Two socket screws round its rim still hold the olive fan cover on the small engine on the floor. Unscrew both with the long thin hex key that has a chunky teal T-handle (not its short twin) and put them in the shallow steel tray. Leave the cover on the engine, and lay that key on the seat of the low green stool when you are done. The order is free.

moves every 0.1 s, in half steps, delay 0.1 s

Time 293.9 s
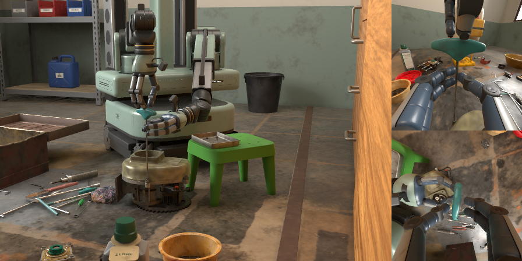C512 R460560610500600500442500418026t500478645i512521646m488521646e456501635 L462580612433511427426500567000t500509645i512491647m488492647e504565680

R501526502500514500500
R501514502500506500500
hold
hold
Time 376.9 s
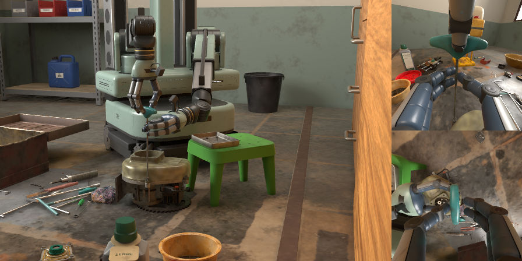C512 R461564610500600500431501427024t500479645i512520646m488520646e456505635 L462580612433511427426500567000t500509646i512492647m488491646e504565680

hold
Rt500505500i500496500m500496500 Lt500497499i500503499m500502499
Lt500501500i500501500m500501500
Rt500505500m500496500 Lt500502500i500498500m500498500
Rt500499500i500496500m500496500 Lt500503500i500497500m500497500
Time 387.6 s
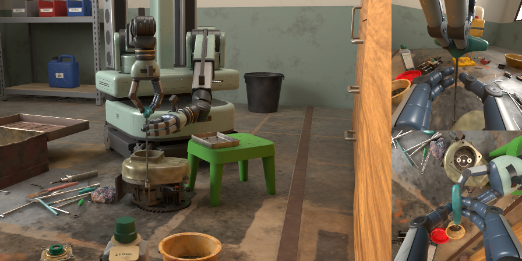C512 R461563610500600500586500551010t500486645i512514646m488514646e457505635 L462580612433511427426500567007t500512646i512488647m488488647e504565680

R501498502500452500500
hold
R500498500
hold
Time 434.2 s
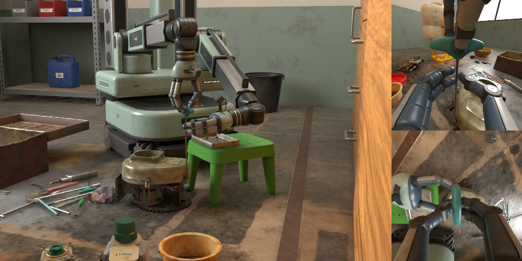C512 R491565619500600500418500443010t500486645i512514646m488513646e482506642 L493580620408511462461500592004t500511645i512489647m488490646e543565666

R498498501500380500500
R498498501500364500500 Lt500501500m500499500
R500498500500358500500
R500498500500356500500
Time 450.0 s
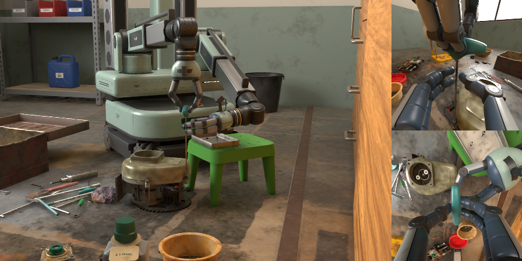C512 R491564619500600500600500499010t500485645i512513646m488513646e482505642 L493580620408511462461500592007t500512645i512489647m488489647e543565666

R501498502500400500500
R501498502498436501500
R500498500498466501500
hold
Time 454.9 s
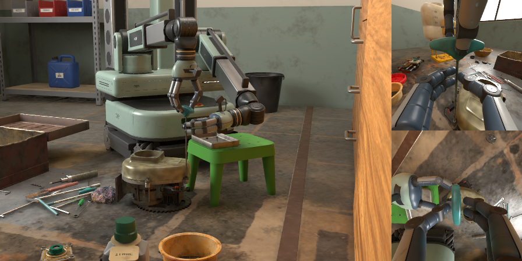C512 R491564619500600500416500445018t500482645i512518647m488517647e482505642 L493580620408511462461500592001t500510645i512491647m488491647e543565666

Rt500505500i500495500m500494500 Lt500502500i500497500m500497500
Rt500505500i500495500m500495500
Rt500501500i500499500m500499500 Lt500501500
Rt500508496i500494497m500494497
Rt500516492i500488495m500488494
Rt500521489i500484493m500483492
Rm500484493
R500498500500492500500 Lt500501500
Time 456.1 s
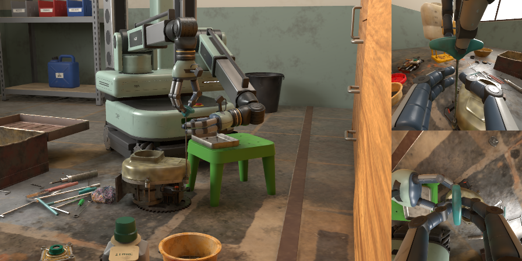C512 R491564619500600500427500432010t500486645i512514646m488513646e482505642 L493580620408511462461500592007t500513645i512488647m488488647e543565666

R498496501500364500500
R500496500500358500500
R500496500500356500500
R500498500500356500500
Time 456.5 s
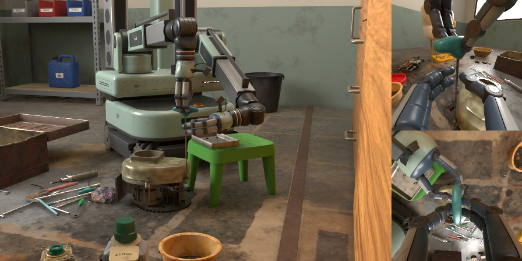C512 R491564619500600500483500401010t500486645i512514646m488513646e482505642 L493580620408511462461500592007t500513645i512488647m488488647e543566666

R500498500500356500500
R500498500500356500500
R500498500500356500500
R502498499500356500500
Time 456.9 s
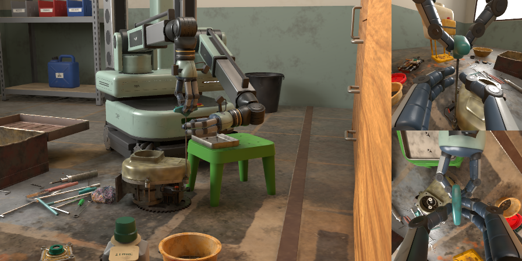C512 R491564619500600500560500420010t500486645i512514646m488513646e482505643 L493580620408511462461500592007t500513645i512488647m488488647e543566666

R502498499500356500500
R502498499501354502500
R500498500501354502500
R501498502501372502500
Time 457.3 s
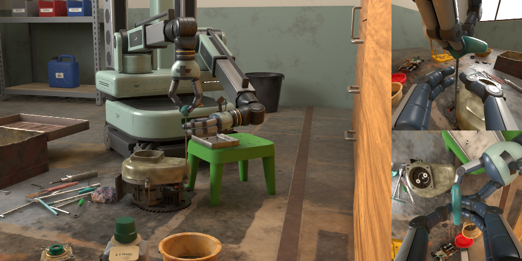C512 R491564619500600500599500489010t500486645i512514646m488513646e482505642 L493580620408511462461500592007t500513645i512488647m488488647e543566666

R501498502500400500500
R502496499500436500500
R502496499500466500500
hold
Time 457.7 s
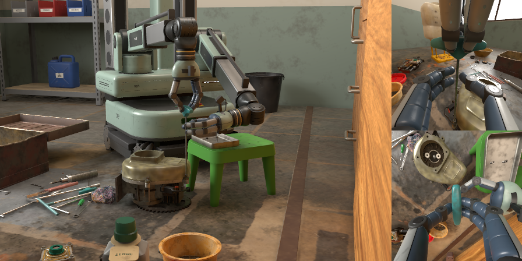C512 R491564619500600500587500549010t500486645i512514646m488513646e482505642 L493580620408511462461500592007t500513645i512488647m488488647e543566666

R500498500
hold
hold
Lt500495500i500506500m500506500
hold
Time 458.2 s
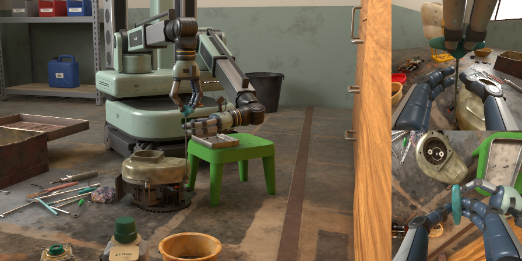C512 R491564619500600500584500554010t500486645i512514646m488513646e482505642 L493580620408511462461500592006t500512646i512489647m488489647e543566666

Lt500495500i500506500m500506500
Lt500498499i500503499m500502499
Lt500495497i500505497m500504497
Lt500494497m500505497
Lt500493497i500506497m500506497
Lm500506498
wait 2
R500496500498502501500t500510496i500492497m500492497
R500494500498504501500t500499500i500499500m500499500
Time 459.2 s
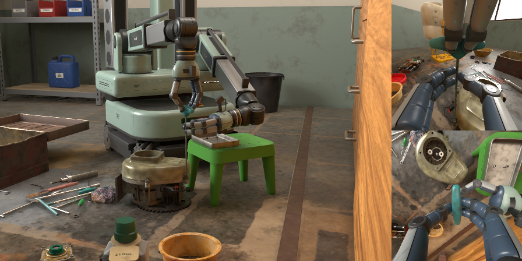C512 R491564619500600501584500554010t500486645i512514646m488513646e482505642 L493580620408511462461500592000t500509645i512492647m488492647e543566666

R500488500500506500500t500498500i500502500m500502500
R500480500500508500500t500496500i500504500m500504500
R500470500500520500500i500505500m500504500
R500464500500538500500i500503500
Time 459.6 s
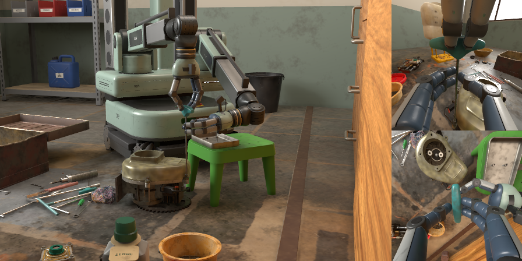C512 R491562619500600500586500551017t500482645i512517646m488516647e482504642 L493580620408511462461500592000t500509645i512492647m488492647e543566666

R501468502500572500500t500498500i500502500m500503500
R501478502500604500500t500498500i500501500
R499488503500628500500i500501500
R498494501500640500500i500501500
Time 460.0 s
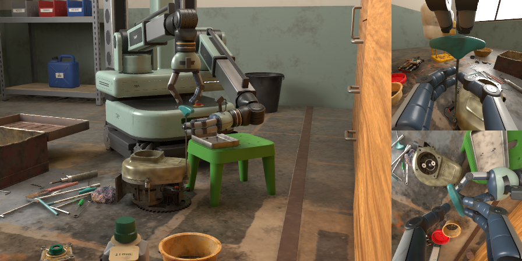C512 R491558619500600500600500501023t500479645i512519646m488520647e482500642 L493581620408511462461500592000t500509645i512492647m488492647e543566666

R498496501500644500500t500499500
R500498500500644500500
R500498500500644500500
R500498500500644500500
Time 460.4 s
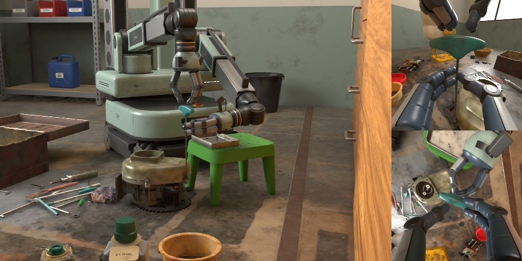C512 R491558619500600500577500436024t500479645i512520646m488520647e482500642 L493580620408511462461500592000t500509645i512492647m488492647e543566666

R500498500500644500500
R498498501500644500500
R498498501500644500500
R498498501500644500500
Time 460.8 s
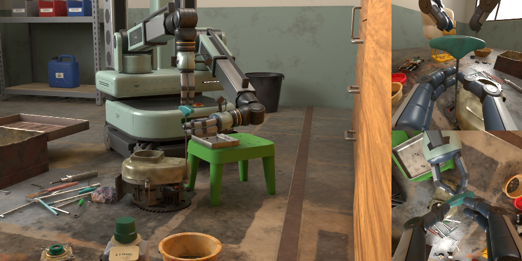C512 R491558619500600500506500400024t500479645i512520646m488520647e482500642 L493580620408511462461500592000t500509645i512492647m488492647e543566666

R501498502500644500500
R501502502500638500500
R501514502500610500500
R500526500500576500500
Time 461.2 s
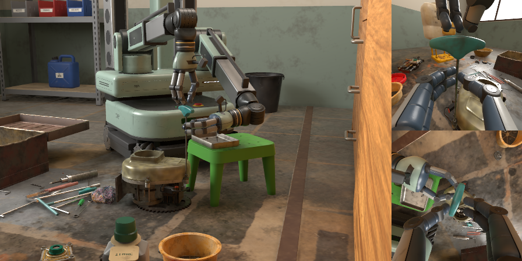C512 R491558619500600500433500426024t500479645i512520646m488520647e482500642 L493580620408511462461500592000t500509645i512492647m488492647e543566666

R500532500500544500500
R500532500500522500500
R500520500500510500500
R500510500
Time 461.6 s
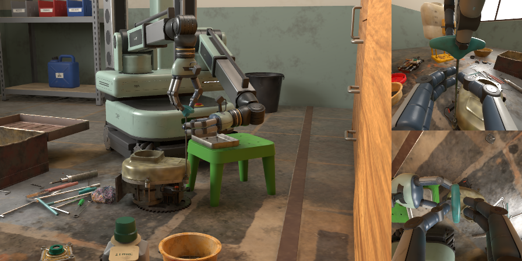C512 R491564619500600500415500447024t500479645i512520646m488520647e482505642 L493580620408511462461500592000t500509645i512492647m488492647e543566666

hold
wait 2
Rt500504500i500496500m500495500 Lt500495498i500504498m500504498
Lt500498500i500501500m500501500
Rt500504500i500496500m500495500 Lt500501500i500499500m500499500
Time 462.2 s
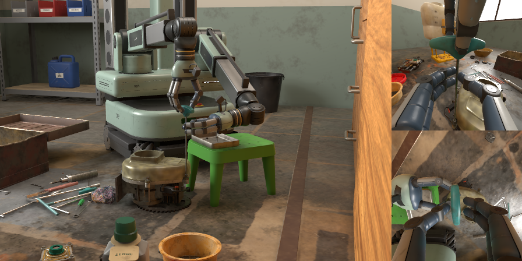C512 R491564619500600500415500447023t500479645i512519646m488519647e482505642 L493580620408511462461500592000t500509645i512492647m488492647e543566666

Rt500504500i500495500m500495500 Lt500503500i500497500m500497500
Rt500504500m500495500
Rt500499500i500495500m500498500
Rt500504499i500497499m500497499 Li500498500m500498500
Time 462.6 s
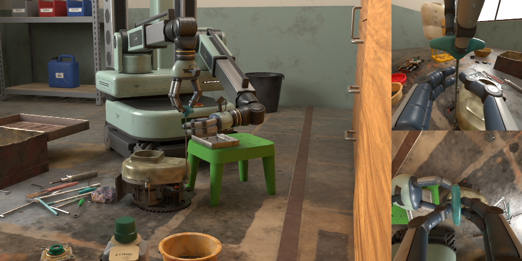C512 R491564619500600500415500447014t500483646i512514647m488514647e482505642 L493580620408511462461500592006t500512646i512489647m488489647e543566666

Rt500512495i500492497m500491496 Lm500499500
Rt500521490i500488494m500486493
Rt500521490i500485494m500484493
R500498500500498500500i500485493m500484493
R500498500500484500500
R500498500500464500500 L501496502
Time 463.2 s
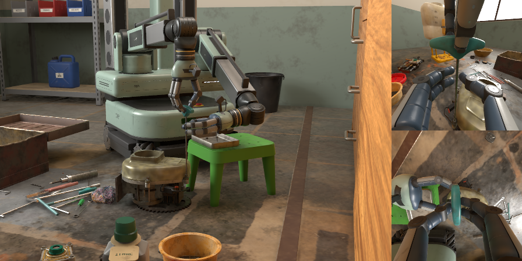C512 R491564619500600500415500447010t500485645i512513646m488512646e482505642 L493580620408511462461500592008t500513646i512488647m488488647e543566666

R500498500500428500500i500485494
R500496500500394500500
R499496498500370500500
R499496498500360500500
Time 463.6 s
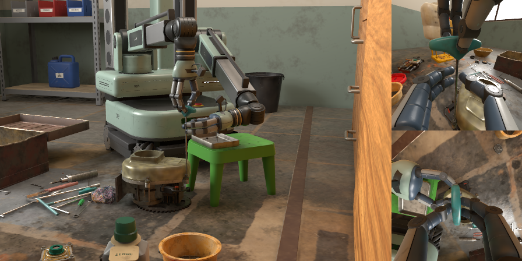C512 R491564619500600500437500422010t500485645i512513646m488512646e482505642 L493580620408511462461500592008t500513646i512488647m488488647e543565667

R499498498500356500500
R500498500500356500500
R500498500500356500500
R502498499500354500500
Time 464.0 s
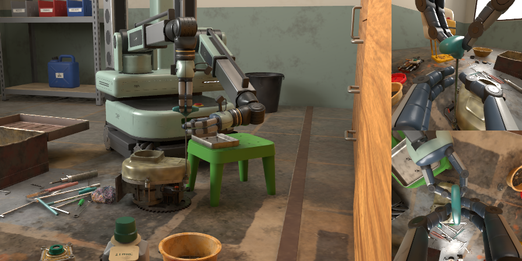C512 R491564619500600500522500402010t500485645i512513646m488512646e482505642 L493580620408511462461500592008t500513646i512488647m488488647e543565667

R502498499500354500500
R503498501500354500500
R503498501500356500500
R503498501500354500500
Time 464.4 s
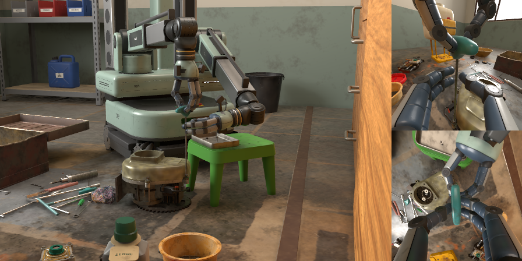C512 R491564619500600500581500441010t500485645i512513646m488512646e482505642 L493580620408511462461500592008t500513646i512488647m488488647e543565667

R503496501500354500500
R503496501500360500500
R501496502500386500500
R501498502500418500500
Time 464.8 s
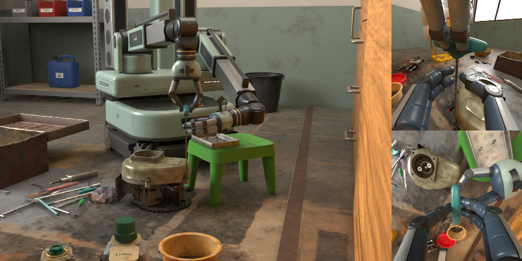C512 R491564619500600500596500528010t500485645i512513646m488512646e482505642 L493580620408511462461500592008t500513646i512488647m488488647e543565667

R501498502500452500500
hold
hold
hold
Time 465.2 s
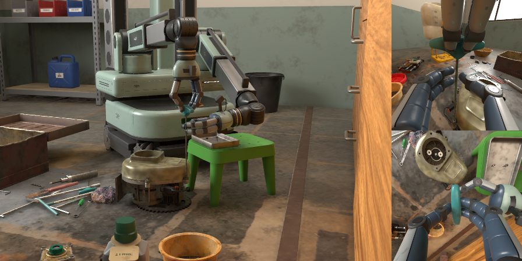C512 R491564619500600500585500553010t500485645i512513646m488512646e482505642 L493580620408511462461500592008t500513646i512488647m488488647e543565667

hold
Lt500495500i500506500m500506500
hold
Lt500495500i500507500m500506500
Lt500498499i500503499m500503499
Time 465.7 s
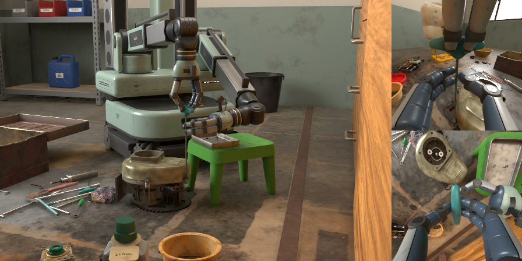C512 R492564619500600500584500554010t500485645i512513646m488512646e482505642 L493580620408511462461500592002t500510646i512491648m488491648e543565667

Lt500495497i500505497m500505497
Lt500494497
hold
L500498500
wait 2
R500496500t500510496i500492497m500492497
R500494500500504500500t500499500i500499500m500499500
R500488500t500498500i500502500m500502500
R500480500500508500500t500496500i500504500m500504500
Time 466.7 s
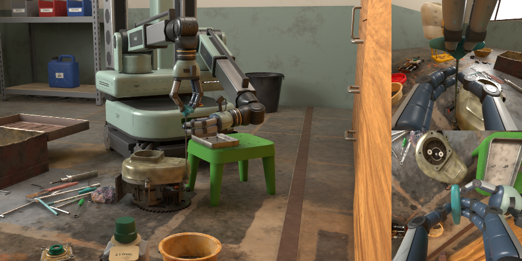C512 R492564619500600500585500553012t500484645i512513646m488513647e482505642 L493580620408511462461500592000t500509646i512492647m488492647e543565666

R500470500498520501500t500497500i500505500m500504500
R500464500498538501500
R500468500500572500500i500503500m500504500
R500478500500606500500t500499500i500502500
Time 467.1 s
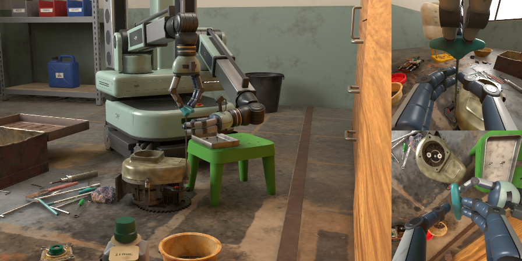C512 R491559619500600500591500541021t500480645i512518646m488517647e482501642 L493580620408511462461500592000t500509646i512492647m488492647e543565666

R498488501500628500500
R498494501500638500500t500499500i500501500
R498496501500642500500
R498498501500644500500
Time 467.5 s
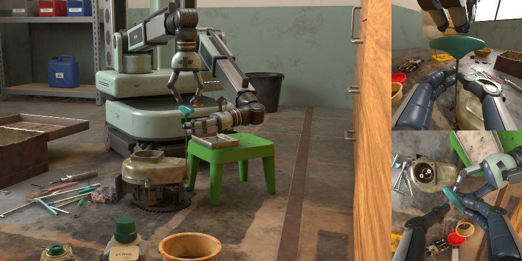C512 R491558619500600500596500472024t500479645i512520646m488520647e482500642 L493580620408511462461500592000t500509646i512492647m488492647e543565666

R498498501500644500500
R498498501500644500500
R498498501500644500500
R500498500500644500500
